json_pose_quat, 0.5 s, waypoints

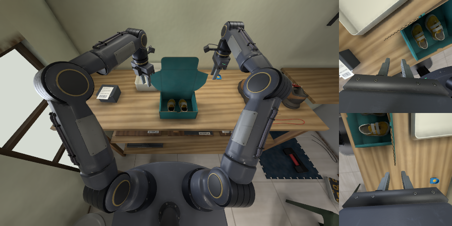R 611 -268 211, 0 4 -100, 100 -1 0, 32. L 553 123 207, 1 -2 -100, -60 -80 1, 32. Base. Camera 46 -1 629, 58 -1 -82, -1 -100 0
{"right": {"position": [0.611, -0.268, 0.211], "rotation": [0.014, -0.711, -0.703, -0.013], "gripper": 0.032}, "left": {"position": [0.553, 0.123, 0.207], "rotation": [0.008, 0.948, -0.317, 0.006], "gripper": 0.032}, "base": [0.000, 0.000, 0.000]}

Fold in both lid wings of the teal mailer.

{"right": {"position": [0.611, -0.269, 0.211]}, "left": {"position": [0.578, 0.139, 0.214], "rotation": [0.008, 0.871, -0.491, 0.011]}}
